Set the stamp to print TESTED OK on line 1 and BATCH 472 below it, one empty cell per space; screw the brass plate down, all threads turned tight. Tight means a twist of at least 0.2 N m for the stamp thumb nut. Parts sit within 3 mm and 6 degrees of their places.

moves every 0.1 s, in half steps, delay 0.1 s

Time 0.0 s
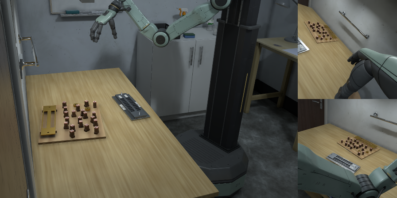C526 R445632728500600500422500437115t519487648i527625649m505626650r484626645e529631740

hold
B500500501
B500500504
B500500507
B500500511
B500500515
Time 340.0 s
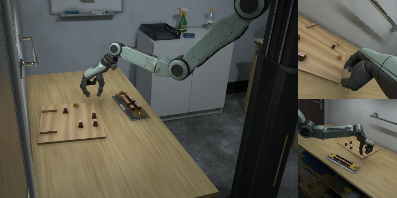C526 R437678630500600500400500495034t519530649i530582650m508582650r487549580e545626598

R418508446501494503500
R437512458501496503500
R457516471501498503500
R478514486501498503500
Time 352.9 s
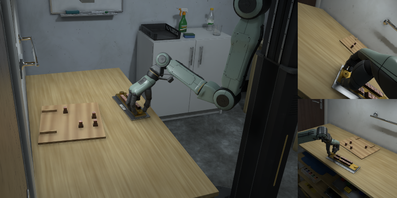C526 R500683601498600499409498458034t519530649i530583650m509582650r487548578e595649573

R501500496r500500501
R504502486501500498500
R518504481502500497500
R542502480
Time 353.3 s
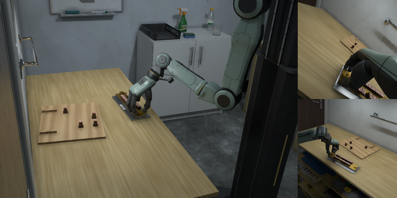C526 R501684599499600500409499458033t519530649i530582650m509582650r487548580e596649572

R538500494
R502502518
R476502539m499493498
R477500552m498491498
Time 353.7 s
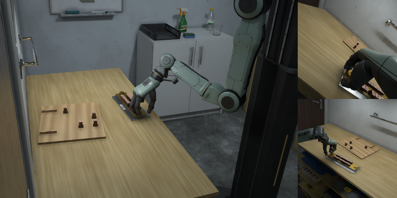C526 R505684599499600500410499457036t519530649i530582650m510589651r487548580e599649570

R471500536m498490498
R442500500i499495499m499493498
R443498474i499494499m500501500
R488498468i500498500
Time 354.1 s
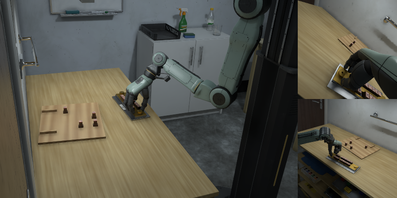C526 R495684603500600500409500457031t519530649i531582650m507578649r487548580e591649575

R520500466t502503499i501500500
R516500451t506505499i500501500
R523500455t510508499m500501500
R555500489t509514499
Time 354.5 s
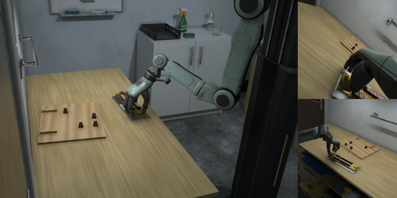C526 R498684595500600500409500457040t517522649i531582650m508581649r487548580e594649572

R563502525t503507499
R518500541t499500500
R481500547t497498500
R476502554m499493499
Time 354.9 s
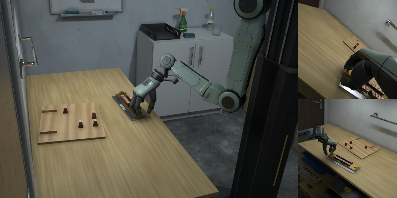C526 R505684599499600500410499457034t521532648i530582650m509589651r487548580e600649569

R470502535m499491498
R442498500i499495499m500495499
R443498474i499494500m500499500
R489500469i500499500m500501500
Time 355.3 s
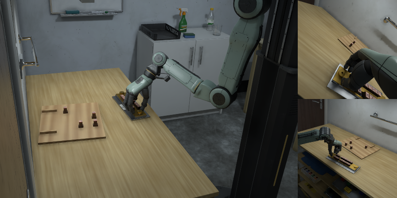C526 R495684603500600500409500457031t519531648i531582650m508580649r487548580e591649575

R519500464m500502500
R515500448t506504500
R524500453t510507500
R558500488t511514499
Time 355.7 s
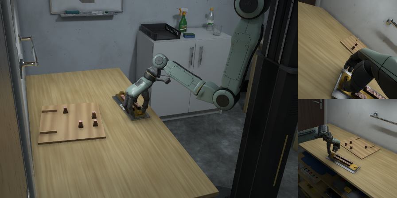C526 R498684595500600500409500457041t516522649i531581650m508582649r487548580e594649572

R563502525t504507499
R518502541t499501500
R481500547t497498501
R476502554m499493499
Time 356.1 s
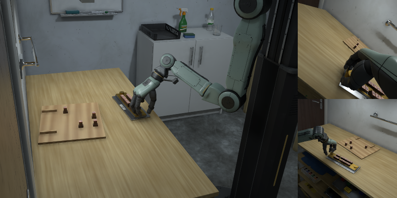C526 R505684599499600500410499457034t521532648i531582650m509589651r487548580e599649569

R470502535t499499500m499491498
R442498500m500495499
R444498472i499494499m500499500
R488500468i500499500m500501501
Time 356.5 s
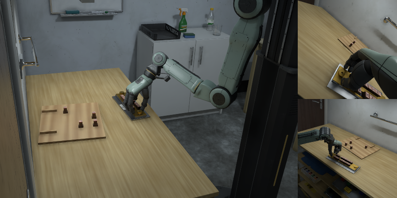C526 R495684603500600500409500457031t520531649i531582650m508580649r487548580e591649575

R519500464
R517500449m500501500
R524500453t510508500
R555500489t510514499
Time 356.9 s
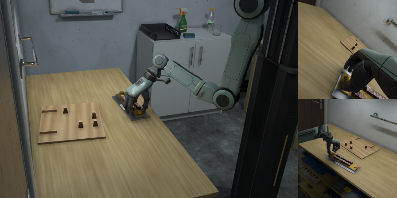C526 R498684595500600500409500457040t516522649i531581650m508581650r487548580e594649572

R561502524t504507499
R518502541t499500500
R481500547
R477502552
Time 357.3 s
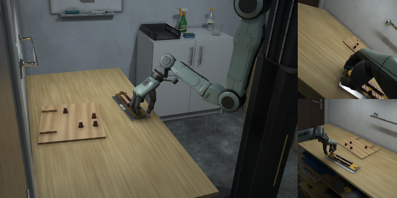C526 R504684599499600500410499457033t521532648i531581650m509588651r487548580e599649569

R471502536m499492498
R442498500t499499500
R444498472i499494499m500499500
R489500469i500499499m500501500
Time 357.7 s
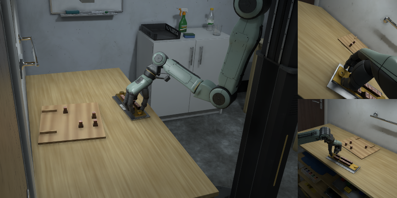C526 R495684603500600500409500457031t520531649i531582650m508581649r487548580e591649575

R519500464
R515500448t505504500i500501500
R524500453t510507500
R557500490t510514499
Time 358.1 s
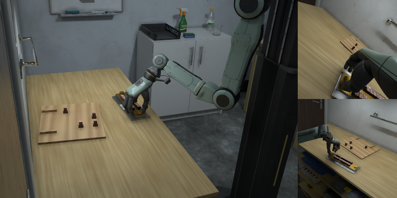C526 R498684595500600500409500457041t516522649i531582649m508582649r487548580e594649572

R563502525t504508499
R518502541t499501500
R481500547t498498500m500498500
R476502554t498498500m499493498
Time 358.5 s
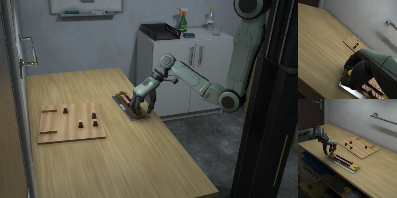C526 R505684599499600500410499457034t521533648i531582650m509589651r487548580e599649569

R488502543m499491498
R498498525t499499500
Ri498491499m500499500
Ri498488498m500501500
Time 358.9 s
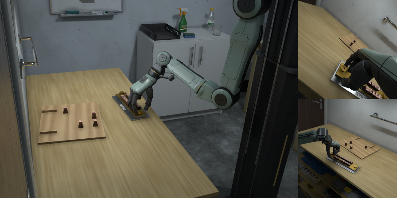C526 R502684606500600500409499458035t520531648i532591651m508580649r487548580e594649574

Ri498486498m500502501
R496500499i498484497
R463500483i498483497
R439500469i498484497
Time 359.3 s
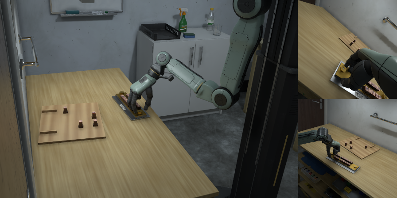C526 R500684606500600500409500458034t520530648i531584650m508582650r487548580e594649574

R467500466i500495499
R512500467i501505501
R523500455t504504500i501508502
R515500445t508505500
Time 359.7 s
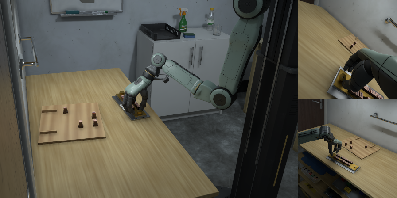C526 R496684600500600501409500458035t512525649i530576649m508582650r487548580e592649574

R540500472t510511500i500504501
R568502514t506511499
R538502540t501502500
R492500545t498499500
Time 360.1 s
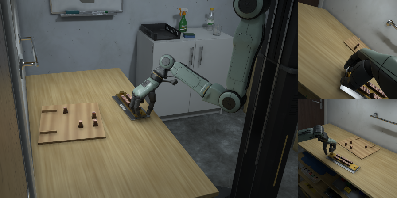C526 R506684596499600500409500458031t522533649i530582650m508584651r487548580e600650569

R476500551t497498500m499494498
R476502547m499491497
R455500513t499499500i500497499m500492497
R436498481i499493499m500499500
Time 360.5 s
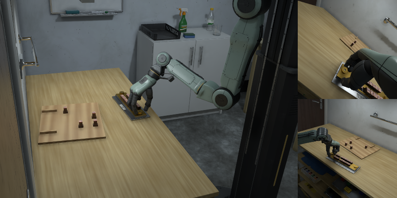C526 R500684605500600500410500457033t520531649i531586651m508581649r487548580e594649573

R468498469m500501501
R514500468i500499500m500502501
R521500454i500501500
R515500445t509504500
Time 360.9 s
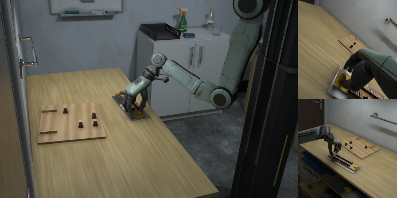C526 R496684600500600500409500458037t511525649i531580650m508581650r487548580e592649574

R542500473t511512499
R569502512t507513499
R539502538t501503500
R492500545t498499500
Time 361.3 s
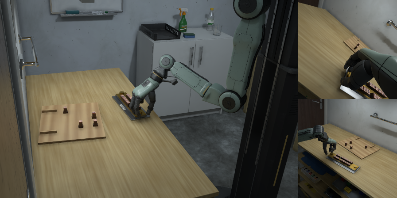C526 R506684596500600500409500458030t522533648i531582650m508583650r487548580e600650569

R476500551t497497500
R478502548m499492498
R457500515m499493498
R436498481i499494499m500498500
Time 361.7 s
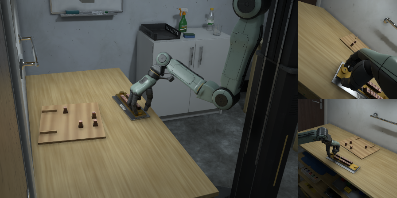C526 R500684605500600500410500457034t520531648i531586651m508581650r487548580e594649573

R468498469m500501500
R512500467i500499500
R523500455t504504500
R517500446t509505500
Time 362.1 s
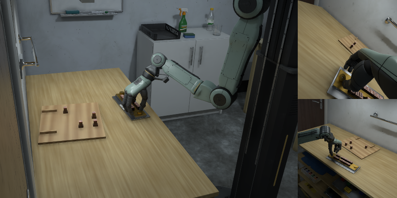C526 R496684600500600501409500458038t511525648i531581650m508581649r487548580e592649574

R542502473t511511500
R569502512t507512499
R539500538t501503500
R492500545t498499500
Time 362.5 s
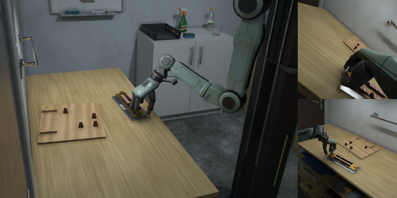C526 R506684596500600500409500458031t522533649i531581650m508584650r487548580e600650569

R476502551m499495499
R478502548t498498500m499492498
R457500515m499493499
R436498481m500498500
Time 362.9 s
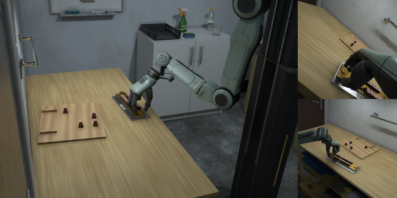C526 R500684605500600500410500457033t520531649i532585651m508581649r487548580e594649573

R469498467m500501500
R514500468
R523500455
R517500446t509504500
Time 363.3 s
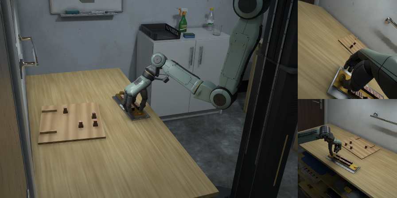C526 R496684600500600501409500458037t511525649i531581650m508581649r487548580e592649574

R542502473t512511500
R569504512t507512499
R539502538t501503500
R493498543t498499500
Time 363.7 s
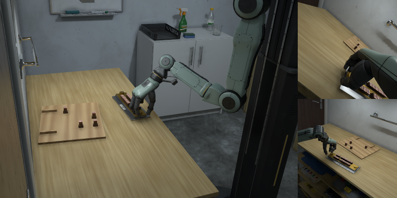C526 R506684596500600500409500458031t523533649i531581650m508584650r487548580e600650569

R476500551t497498500m499495499
R478502548m499492499
R457500515m500493499
R436498481m500498500
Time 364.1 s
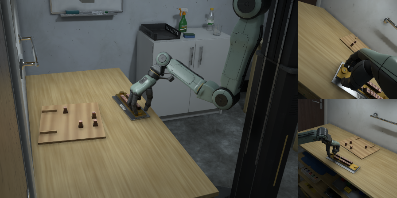C526 R500684605500600500410500457034t520531649i532586651m508581650r487548580e594649573

R468498469m500501500
R514500468
R523502455
R511502447t509504500
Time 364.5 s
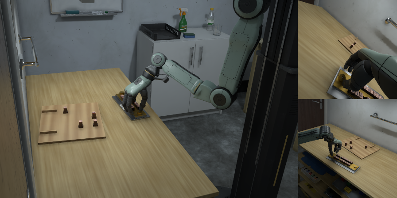C526 R496684600500600501409500458036t510527648i531581650m508581650r487548580e592649574

R512504482t515508500
R521508523498494499500t517513500
R516506534498468499500t509511499
R507500526497442501500
